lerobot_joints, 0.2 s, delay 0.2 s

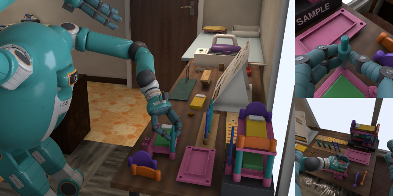R joints 65 114 18 130 -75 73 -36, 402 -236 485, 83 24 -50, 24 -97 -7, 126, tips 0 -75 146, 12 74 147, -12 74 147. L joints 97 30 -76 91 -135 42 -48, 569 -174 85, 46 -64 -62, -82 -57 -2, 8, tips 0 14 144, 12 -13 146, -12 -10 146. Torso joints 410. Base. Camera 611 -1115 599, -12 92 -37, 99 13 -1
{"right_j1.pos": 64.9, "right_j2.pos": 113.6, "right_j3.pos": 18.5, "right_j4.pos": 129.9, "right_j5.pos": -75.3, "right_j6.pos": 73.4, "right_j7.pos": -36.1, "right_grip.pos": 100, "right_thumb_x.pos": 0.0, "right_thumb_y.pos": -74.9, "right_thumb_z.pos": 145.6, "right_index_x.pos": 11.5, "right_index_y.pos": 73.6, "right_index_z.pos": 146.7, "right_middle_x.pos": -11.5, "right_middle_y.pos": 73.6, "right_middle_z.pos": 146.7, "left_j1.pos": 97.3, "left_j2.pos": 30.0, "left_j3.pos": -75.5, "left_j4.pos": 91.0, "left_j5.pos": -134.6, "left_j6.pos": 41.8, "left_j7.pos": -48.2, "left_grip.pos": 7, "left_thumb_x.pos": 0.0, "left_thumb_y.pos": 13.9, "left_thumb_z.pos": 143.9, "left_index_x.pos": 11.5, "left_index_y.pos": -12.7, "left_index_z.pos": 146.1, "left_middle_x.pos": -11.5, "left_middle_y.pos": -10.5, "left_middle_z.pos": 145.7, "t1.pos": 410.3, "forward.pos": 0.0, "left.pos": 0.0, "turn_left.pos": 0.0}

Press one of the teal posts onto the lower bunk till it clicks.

{"right_j1.pos": 64.8, "right_j2.pos": 113.6, "right_j3.pos": 18.4, "right_j4.pos": 129.6, "right_j5.pos": -75.4, "right_j6.pos": 73.3, "right_j7.pos": -36.4, "right_grip.pos": 100, "right_thumb_x.pos": 0.0, "right_thumb_y.pos": -74.9, "right_thumb_z.pos": 145.6, "right_index_x.pos": 11.5, "right_index_y.pos": 73.6, "right_index_z.pos": 146.8, "right_middle_x.pos": -11.5, "right_middle_y.pos": 73.6, "right_middle_z.pos": 146.8, "left_j1.pos": 96.5, "left_j2.pos": 29.3, "left_j3.pos": -76.3, "left_j4.pos": 89.8, "left_j5.pos": -135.0, "left_j6.pos": 41.4, "left_j7.pos": -48.6, "left_grip.pos": 0, "left_thumb_x.pos": 0.0, "left_thumb_y.pos": -21.4, "left_thumb_z.pos": 119.7, "left_index_x.pos": 11.5, "left_index_y.pos": 18.2, "left_index_z.pos": 128.1, "left_middle_x.pos": -11.5, "left_middle_y.pos": 17.5, "left_middle_z.pos": 128.8, "t1.pos": 409.5, "forward.pos": 0.1, "left.pos": 0.0, "turn_left.pos": 0.0}
